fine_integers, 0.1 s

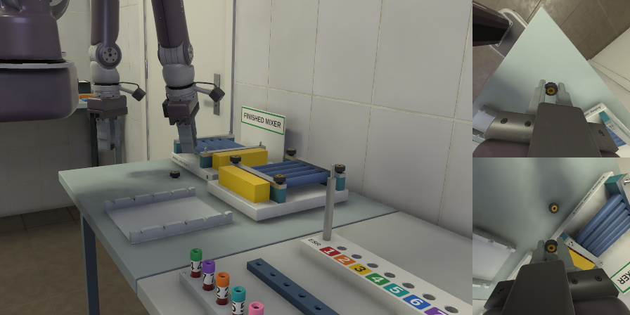R 431 58 98, 22 14 -97, 61 75 25, 25. L 283 219 80, 0 0 -100, 83 56 0, 25. Base. Camera -9 -871 339, 51 82 -25, 85 -52 3
43076,5761,9831,10112,27907,3098,2474,28260,21904,8000,14740,27701,-32,2456,0,0,0

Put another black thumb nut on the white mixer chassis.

47088,7272,10889,8525,29490,1321,4,30250,22857,9122,10095,29711,-37,0,10,-1,0
